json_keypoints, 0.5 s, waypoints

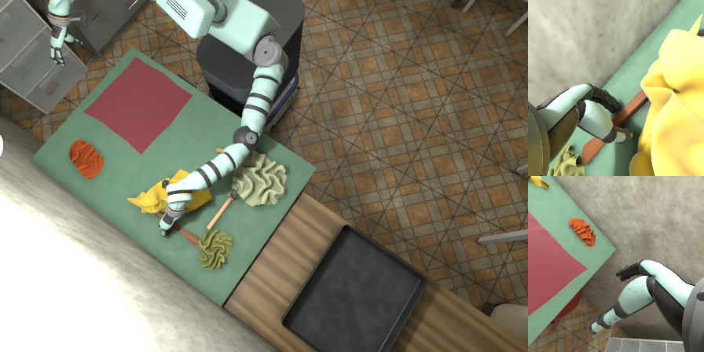R 566 -353 174, 0 1 -100, 100 1 0, 81, tips 13 -10 103, 18 89 104, 3 90 105. L 836 267 14, 0 0 -100, -100 -1 0, 42, tips 13 -12 105, 18 -66 105, 4 -67 105. Base. Camera 755 624 1245, -19 -15 -97, -58 82 -1
{"right": {"points": [565.8, -353.8, 294.0, 515.9, -353.5, 173.8, 616.5, -352.6, 174.2], "thumb": [12.6, -10.3, 103.3], "index": [17.8, 89.0, 104.3], "middle": [3.4, 89.6, 105.3]}, "left": {"points": [835.9, 267.1, 133.8, 804.9, 266.8, 13.9, 866.6, 267.3, 13.8], "thumb": [12.8, -12.5, 104.7], "index": [17.7, -66.5, 105.1], "middle": [3.5, -67.0, 105.3]}, "base": [0.0, 0.0, 0.000]}

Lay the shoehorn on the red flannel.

{"right": {"points": [566.5, -353.0, 293.8, 516.1, -353.0, 173.9, 616.7, -353.0, 173.7]}, "left": {"points": [836.0, 267.3, 131.6, 805.9, 267.2, 11.6, 865.8, 267.3, 11.5], "thumb": [12.8, -14.3, 104.7], "index": [17.7, -64.0, 105.1], "middle": [3.5, -64.2, 105.2]}, "base": [0.1, 0.3, -0.001]}
